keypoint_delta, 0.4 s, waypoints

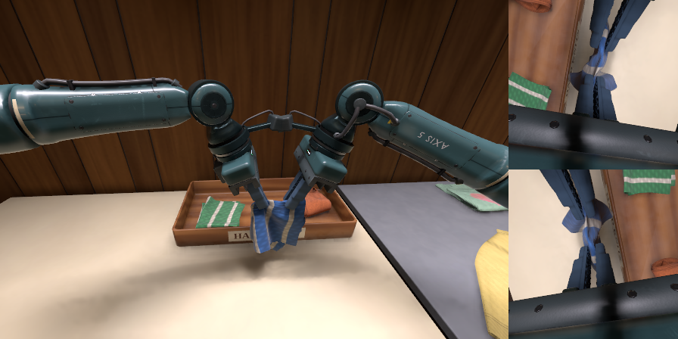R 74 248 334, -40 92 5, -5 -7 100, 9. L 14 246 331, 38 92 10, 6 8 -100, 3. Base. Camera 1211, 0 47 88, 100 0 0

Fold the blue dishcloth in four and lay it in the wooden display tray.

R498500499502500506502501497 L497501500502499496501498505 B500500500
